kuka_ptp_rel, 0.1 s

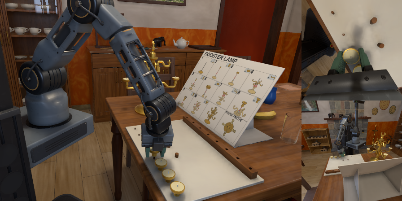R joints 85 37 109 23 45 -137, 147 -401 807, 26 18 -95, 57 -82 0, 38. Torso joints 454. Base. Camera -406 -669 1211, 83 44 -35, 48 -88 4

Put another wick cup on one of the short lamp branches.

PTP_REL {A1 -1.64, A2 -2.59, A3 1.17, A4 0.01, A5 0.94, A6 1.94}
GRIP(28.1)
